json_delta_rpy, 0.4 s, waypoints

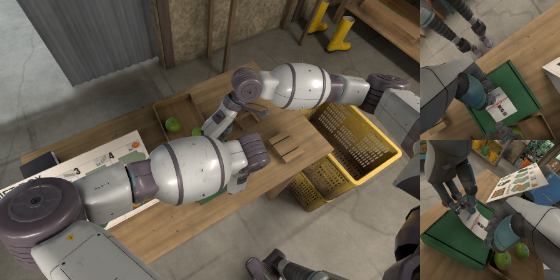R 538 -123 130, -2 -2 -100, 14 99 -2, 15, tips 21 40 153, 29 76 154, 6 76 154. L 454 -66 118, 69 -13 -72, 70 -16 70, 0, tips 22 -47 153, 30 -66 154, 6 -64 153. Base. Camera 260 201 910, 34 -36 -87, -67 -75 5

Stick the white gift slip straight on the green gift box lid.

{"right": {"position": {"x": -9.4, "y": 37.1, "z": -22.6}, "rotation": {"roll": 0.2, "pitch": -0.3, "yaw": 0.0}, "thumb": {"thumb_x": 0.5, "thumb_y": -0.6, "thumb_z": 0.6}, "index": {"index_x": 0.0, "index_y": 0.2, "index_z": 0.1}, "middle": {"middle_x": 0.0, "middle_y": 1.0, "middle_z": -0.2}}, "left": {"position": {"x": -1.5, "y": 0.5, "z": -4.3}, "rotation": {"roll": 0.0, "pitch": 0.1, "yaw": 0.0}, "thumb": {"thumb_x": 0.0, "thumb_y": -3.1, "thumb_z": -0.9}, "index": {"index_x": -0.1, "index_y": 2.1, "index_z": -0.8}, "middle": {"middle_x": 0.1, "middle_y": 1.7, "middle_z": -1.0}}, "base": {"forward": -0.1, "left": -0.1, "turn_left": 0.0}}
